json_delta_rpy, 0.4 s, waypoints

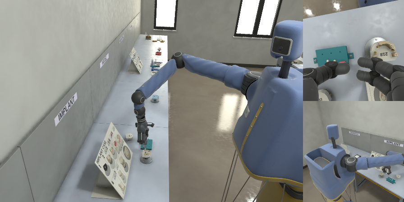R 697 -372 104, -16 -6 -99, 20 98 -9, 14, tips 0 -19 158, 15 18 160, -15 17 160. Base. Camera 607 1045 1139, 3 -89 -45, -100 -6 4

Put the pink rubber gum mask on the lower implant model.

{"arm": {"position": {"x": 6.1, "y": -19.7, "z": 0.0}, "rotation": {"roll": -2.0, "pitch": -3.7, "yaw": -31.6}, "thumb": {"thumb_x": 0.0, "thumb_y": -0.1, "thumb_z": 0.0}, "index": {"index_x": 0.0, "index_y": 0.1, "index_z": -0.1}, "middle": {"middle_x": 0.0, "middle_y": -0.2, "middle_z": -0.2}}, "base": {"forward": -0.1, "left": 0.4, "turn_left": 0.0}}
